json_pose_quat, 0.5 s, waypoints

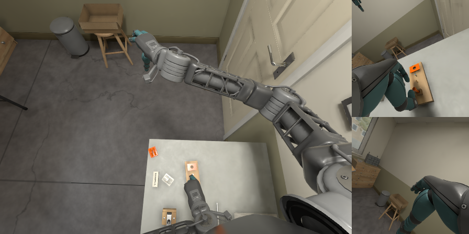R 661 -129 363, 53 17 -83, 84 -1 54, 96, tips 15 -12 123, 21 106 124, 4 106 125, -13 107 122. L 136 -80 60, 0 -1 -100, -98 20 -1, 13, tips 17 -27 106, 17 -67 107, 6 -43 74, -10 -40 66. Base. Camera 208 -28 844, 31 -18 -93, -50 -87 0
{"right": {"position": [0.661, -0.129, 0.363], "rotation": [0.139, 0.663, 0.690, 0.255], "gripper": 0.096, "thumb": [0.015, -0.012, 0.123], "index": [0.021, 0.106, 0.124], "middle": [0.004, 0.106, 0.125], "ring": [-0.013, 0.107, 0.122]}, "left": {"position": [0.136, -0.080, 0.060], "rotation": [0.000, 0.631, -0.776, 0.004], "gripper": 0.013, "thumb": [0.017, -0.027, 0.106], "index": [0.017, -0.067, 0.107], "middle": [0.006, -0.043, 0.074], "ring": [-0.010, -0.040, 0.066]}, "base": [0.000, 0.000, 0.000]}

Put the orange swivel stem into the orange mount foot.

{"left": {"position": [0.136, -0.081, 0.038], "rotation": [-0.001, 0.632, -0.775, 0.007], "gripper": 0.009, "thumb": [0.017, -0.030, 0.106], "index": [0.017, -0.064, 0.107], "middle": [0.006, -0.043, 0.073], "ring": [-0.010, -0.040, 0.064]}}
